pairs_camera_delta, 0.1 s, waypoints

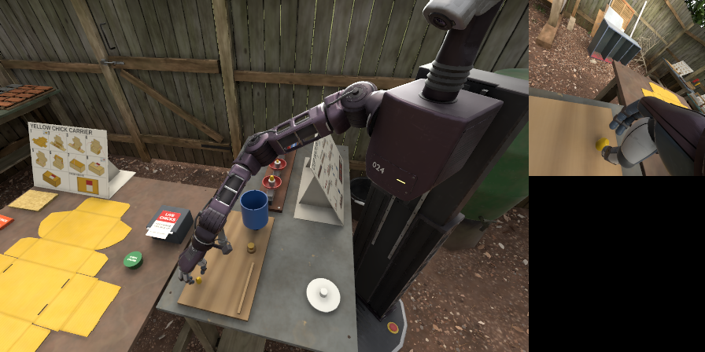R -207 305 736, 3 76 65, -78 42 -46, 24, tips 13 21 104, 20 58 106, 5 57 105, -8 34 55, -18 33 50. Base. Camera 758, -3 -76 -65

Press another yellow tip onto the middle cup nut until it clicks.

position x=+0 y=+0 z=+1 rotation rx=-0.1 ry=-0.4 rz=-0.4 grip=-1 thumb thumb_x=+1 thumb_y=-1 thumb_z=+0 middle middle_x=+0 middle_y=+0 middle_z=+0 ring ring_x=+0 ring_y=-1 ring_z=-2 little little_x=+0 little_y=+0 little_z=-1 | base forward=+0 left=+0 turn_left=+0.0
